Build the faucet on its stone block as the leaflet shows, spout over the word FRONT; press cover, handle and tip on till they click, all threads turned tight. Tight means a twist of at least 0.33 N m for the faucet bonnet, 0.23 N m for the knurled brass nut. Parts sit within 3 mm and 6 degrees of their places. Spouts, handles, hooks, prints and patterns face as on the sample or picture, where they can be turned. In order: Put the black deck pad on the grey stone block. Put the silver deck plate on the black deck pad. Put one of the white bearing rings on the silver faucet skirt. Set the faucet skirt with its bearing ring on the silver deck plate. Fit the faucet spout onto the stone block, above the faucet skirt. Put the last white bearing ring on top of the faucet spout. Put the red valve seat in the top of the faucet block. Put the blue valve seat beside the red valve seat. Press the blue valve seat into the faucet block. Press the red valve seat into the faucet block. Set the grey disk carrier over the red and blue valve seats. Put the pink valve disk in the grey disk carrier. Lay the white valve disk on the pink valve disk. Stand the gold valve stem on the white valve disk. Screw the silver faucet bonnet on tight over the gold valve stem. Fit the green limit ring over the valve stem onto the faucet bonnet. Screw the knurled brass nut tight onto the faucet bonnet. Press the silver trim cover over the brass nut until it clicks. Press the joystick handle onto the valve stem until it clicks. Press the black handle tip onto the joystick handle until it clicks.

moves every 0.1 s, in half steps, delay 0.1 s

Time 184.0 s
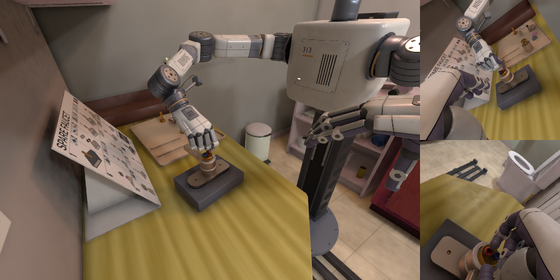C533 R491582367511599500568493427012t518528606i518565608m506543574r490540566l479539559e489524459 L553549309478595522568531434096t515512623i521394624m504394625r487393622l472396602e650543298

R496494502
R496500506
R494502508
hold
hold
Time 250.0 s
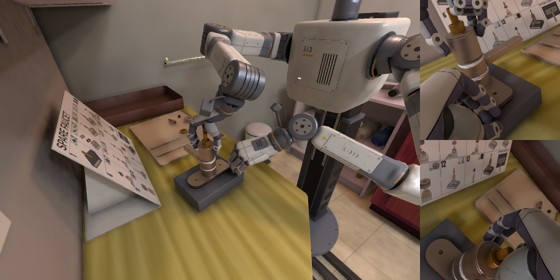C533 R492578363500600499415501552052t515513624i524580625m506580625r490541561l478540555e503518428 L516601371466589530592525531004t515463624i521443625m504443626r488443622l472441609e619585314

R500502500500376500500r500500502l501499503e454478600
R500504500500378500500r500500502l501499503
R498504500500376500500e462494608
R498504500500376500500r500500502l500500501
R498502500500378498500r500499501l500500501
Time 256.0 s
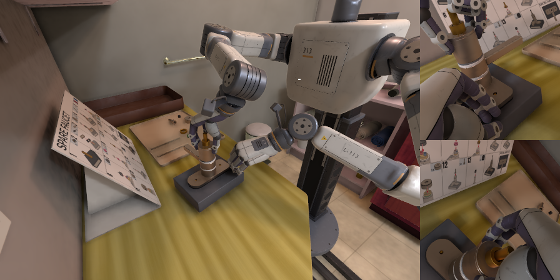C533 R492578363500600499434500575039t514520624i524573625m505574625r490543556l478542551e505520425 L516601371466589530592525531004t515463624i521443625m504443626r488443622l472441609e619585314

R500502500504614498500e567486429
R500500500502578498500
R498500500500538498500
R498500500e506496494 Lr499498502
Rt504532490i499485496m500486495
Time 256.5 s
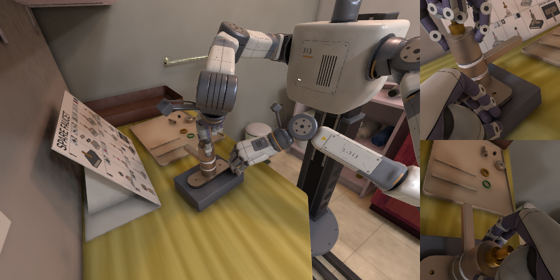C533 R492578363500600501482499598039t515520624i523573626m505574625r490543556l478542551e514518416 L516601371466589530592525531004t515463624i521443625m504443626r487442621l472441609e619585314

hold
hold
R498500500500492498500t502517497i499493499m500493498 Lr499498503
R498500500500480498500t499500500i499500500m500500501e489496512
R498500500500452498500t499498500i500502500m500502500e471502529
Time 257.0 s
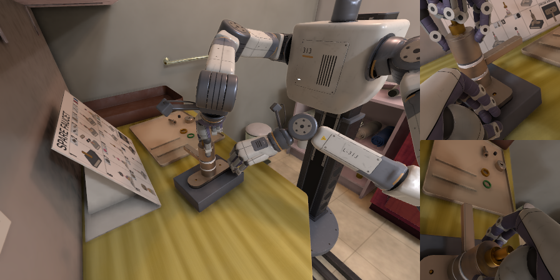C533 R493578363500600501479500598040t516519625i524573626m506574625r490543556l478542551e514517416 L516601371466589530592525531004t515463624i521443625m504443626r487443621l472441609e619585314

R498502498500424500500t499497500i500504500m500504500e456512546
R498502498498400500500t499494500i500507500m500507500r500499502l500499501e445510562
R498502498498386500500i500504500m500504500r500496503l501498505e449484570
R498500498498382500500t500498500r500499505l500499504
R500500498500380500500t500501500m501499500r500499503l500499503 Lr499497502
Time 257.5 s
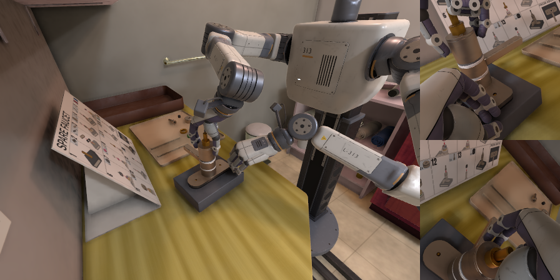C533 R492578363500600500420500560053t515512625i524580626m506580626r490540558l479540554e505518427 L516600371466589530592525531004t515463624i521443625m504443626r487443622l472441609e619585314

R500502498500380500500t500502500r500501505l500499504
R498504498500380498500l501499504 Lr500497502
R498502500500380498500
R498502500500382500500r500500502l501500502e462506606
R498502500500380500500l500500501 Lr499497501
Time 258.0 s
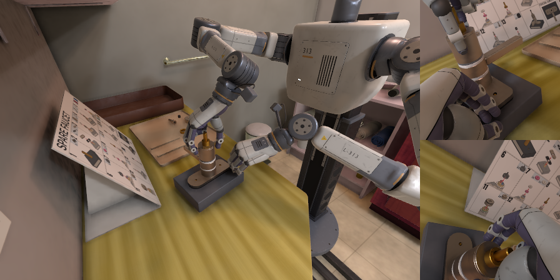C533 R493578363501600500406501466051t515514625i524580626m507579626r490541564l479539559e494514448 L516601371466589530592525531004t515463624i521443625m504443626r488443622l472441609e619585314

R498502498498382498500r500499501e476518591
R496502498498392498500r500499501
R496502498498404498500
R498504498500410498500
R496504498500414498500
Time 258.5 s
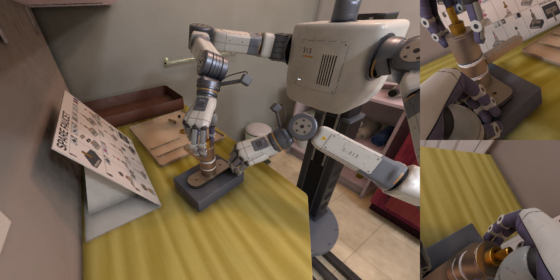C533 R493578363500600500474500403051t515514625i524580626m507579626r490540566l478539560e489519468 L516601371466589530592525531004t515463624i521443625m504443626r488442621l472441609e619585314

R496502498498414498500 Lr499497502
R496502498498412500500
R498502498498406500500 Lr498497503
R498504498500398500500
R498504496500390500500
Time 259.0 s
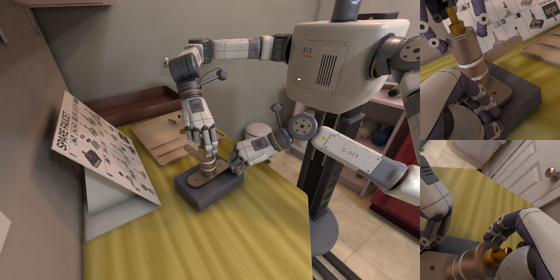C533 R493578363501600500538499408051t515514625i524580626m507579626r490540566l478539560e488529467 L516601371466589530592525531004t515463624i521443625m504443626r487442621l472441609e619585314

R498502496500384500500 Lr499497502
R498502496498380500500
R498502498500390500500e543492380
R500502498500428500500
hold
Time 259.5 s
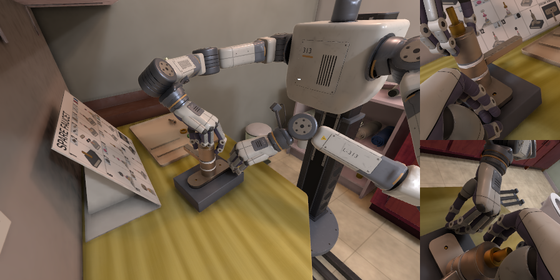C533 R493578363502600499597498477051t515514625i524580626m507579626r490540566l478539560e495535440 L516601371466589530592525531004t515463624i521443625m504443626r487442621l472441609e619585314

R496500500500492502500
hold
hold
Rt500501500i500499500m500498500
R498504496502502502500t500512500i500489500m500489500 Lr499498503
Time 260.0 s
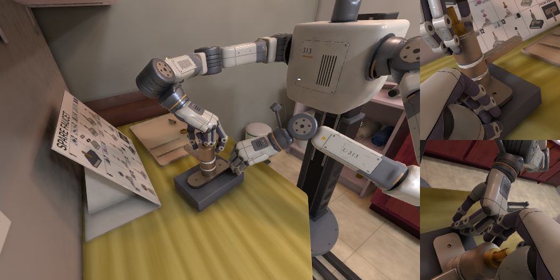C533 R493578363501600499598499481051t515514625i524580626m507579626r490540566l478539560e496534439 L516601371466589530592525531004t515463624i521443625m504443626r487442621l472441609e619585314

R498506496t501511499i500495500m500495499r500500499l500500499
R498506496502500502500t500500499i500496500m500496500r499500500l501500500
R498506496502506500500t500511498i499494499m499494498
R498504496502542500500t502528493i499486497m499486496r500501498l500501498
R496504498500582500500t504543485i498480494m499480492r500500497l501500497e462502590
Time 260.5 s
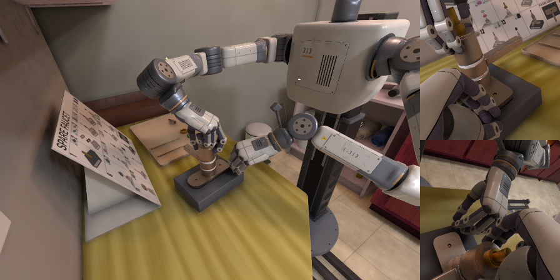C533 R493578363500600501597500477041t515517624i524572626m506573625r490540566l479539559e496534438 L516600371466589530592525531004t515463624i521443625m504443626r487443622l472441609e619585314

R496504498500608502500t504545483i498479494m499480492l501500497 Lr500497501
R496504498498614500500t504545483m499479492r500500497l501501497
R496504498498612500500t504544483r500500497l501500498
R496504498498606500500t504541485i497481494m500480493l500500498e487452575
R496504498500598500500t504537487i497483495m500482493r500501497l500500498
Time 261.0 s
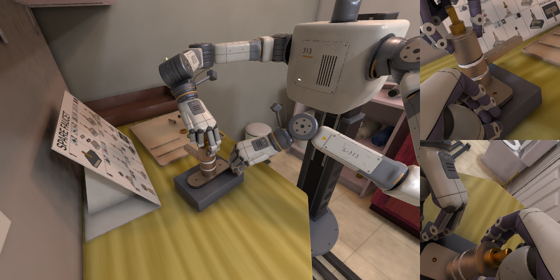C533 R493578363499600501539501408038t514519624i525571625m506572625r490540561l479539555e488531464 L516601371466589530592525531004t515463624i521443625m504443626r488442622l472441609e619585314

R498504498500592500500t504534489i497484496m499483494r500501497l500500498e503424528 Lr499497502
R498504498500588500500t504531491i497486496m499484495l500501498
R498504498500588500500t504530492i498486497m499485496r500501498e506456498
R496504498500588500500t503529492i498486497l500501499
R496504498500592500500m500485495l500501499 Lr498498502
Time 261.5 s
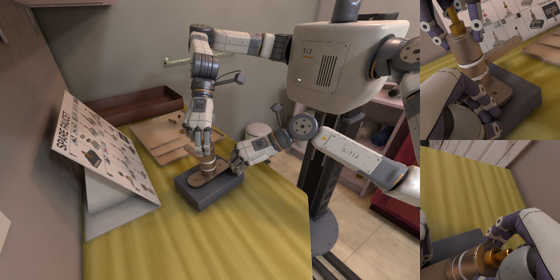C533 R493578363500600501475501403039t514519624i524572625m506573626r490541557l478540552e489518468 L516601371466589530592525531004t515463624i521443625m504443626r488442622l472441609e619586314

R496504498500602500500t503528493r500501499
R498504498500612500500t503529492l500501499
R498504498500618500500t503530491i498484496m500484494r500501499
R498504498502618502500t504531491
R498504498502618502500t504533490i498483496m499483494e538498394
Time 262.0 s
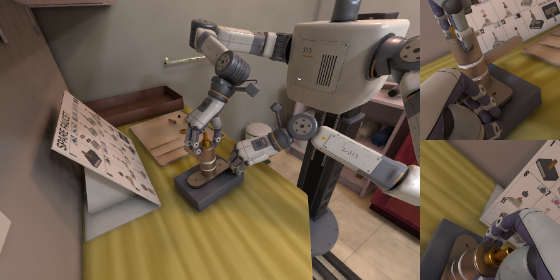C533 R492578363500600500410500456039t515519624i524572625m506573625r490543556l478542551e492515456 L516601371466589530592525531004t515463624i521443625m504443626r487443622l472441609e619585314

R498504498502618500500t504535489i498483495m499482494
R498504498502618500500
R498504498502618500500e548518406
R498502498502620500500 Lr500498502
R500502498502620500500
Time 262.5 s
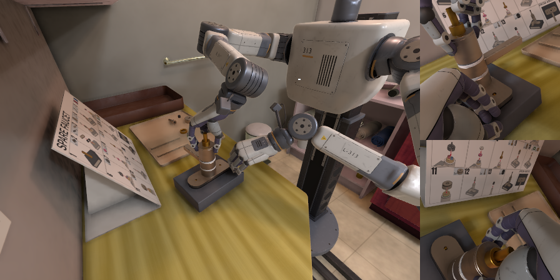C533 R492578363499600500412500547039t514519624i524572625m506573625r490543556l478542551e500517433 L516601371466589530592525531004t515463624i521443625m504443626r487443622l472441609e619585314

R500504498502618498500t505534490i498484496m500483494e553520428
R500504498502602498500e555494438
R500502498500562500500
R500502496500526500500
Rt505532491 Lr499498501
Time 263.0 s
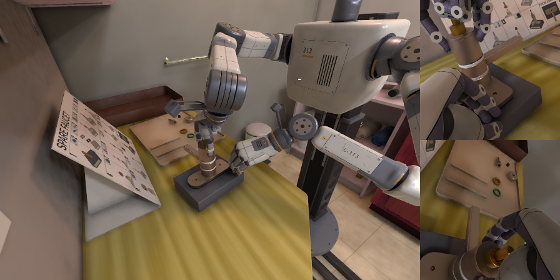C533 R492578363499600500467499595039t514519624i524572625m506573626r490543556l478542551e511519418 L516601371466589530592525531004t515463624i521443625m504443626r488442622l472441609e619585314

hold
Rt504528493i499487497m500486496
R500502498502494496500t502512498i499494499m500494498
R500504498502484496500t500499500i500501500m500501500 Lr499498502
R500504498502458496500t500497500i500503500m500503500e479504523
R500504498500432498500t499496500i500504500m500504500e462514540
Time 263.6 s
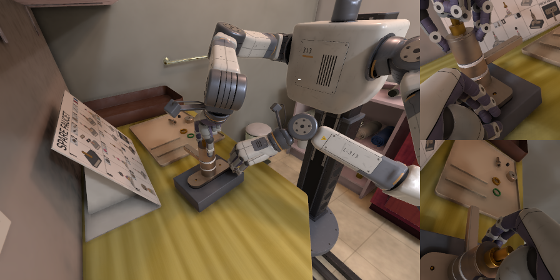C533 R492578363499600501465499594041t515518624i524573626m506574626r490543556l478542551e511518419 L516601371466589530592525531004t515463624i521443625m504443626r488442621l472441609e619585314

R498502498498406498500t499494500i500506500m500506500r500500503l500499503
R496500498498394498500t500497500i500505500m500504500r500499504
R498500498500388498500t501500500i500502500r500498507l501498506e459464572
R500502498500386498500l501499503
R500502498500386498500r499500503l500500503
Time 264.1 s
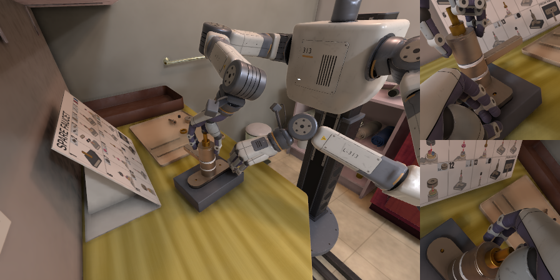C533 R492579363500600500411500546053t514513624i524580626m506580626r490541560l478540554e502516432 L516601371466589530592525531004t515463624i521443625m504443626r488443621l472441609e619585314

R498502500498386498500t500501500m500499500r500500502l500500502
R498502500498386498500r500500502
R498502500498388498500
R500502498500386498500r500500502l500500501e472516593
R498502498500388498500
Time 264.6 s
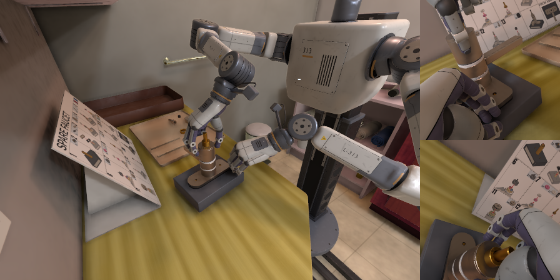C533 R493578363501600500411501455051t515514624i524580626m506579626r490541565l478540558e492515454 L516601371466589530592525531004t515463624i521443625m504443626r488442621l472441609e619585314

R496502498498392498500
R496504498498400498500
R496502498498406498500l501499501 Lr498498503
R496504496498412498500
R496502496498412498500
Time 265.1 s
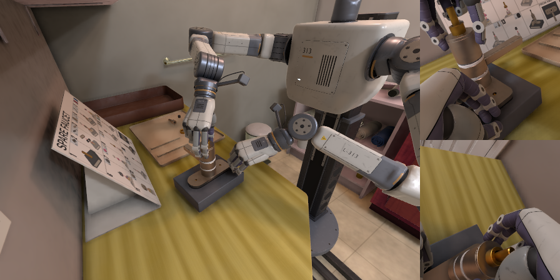C533 R493578363501600501476501403051t515514624i524580626m506579626r490541566l478540559e488521468 L516601371466589530592525531004t515463624i521443625m504443626r487443621l472441609e619585314

R496504496500408498500 Lr499498502
R498502498500404498500
R498504498498398498500
R498502498498392498500
R498502496498388500500 Lr500497501
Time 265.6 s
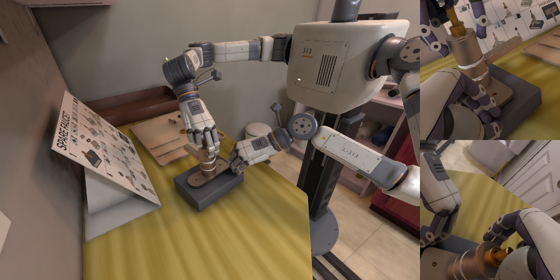C533 R493578363502600501550500413051t515514624i524580626m506579626r490541566l479539560e488534462 L516600371466589530592525531004t515463624i521443625m504443626r487443622l472441609e619585314

R498502496498386500500e537502384
R500502498498402500500
R500502498500442500500
R498502500
hold
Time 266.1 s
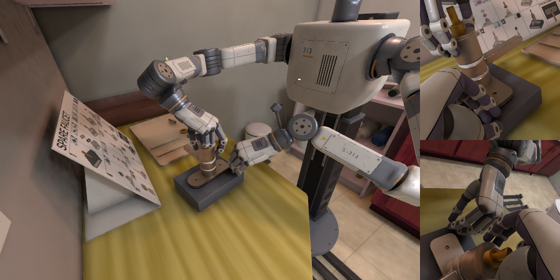C533 R493578363502600500597498476051t515514624i524580626m506579626r490541566l479539560e496536439 L516601371466589531592525531004t515463624i521443625m504443626r488442621l472441609e619585314

hold
R496502498500500502500t500505500i500495500m500495500
R496500498500500504500t500501500i500498500m500498500
Rt501512498i499494499m500494498r500500498l500500499 Lr499497502
R496502498500508502500t502527494i499487498m500487496r500500497l500500497
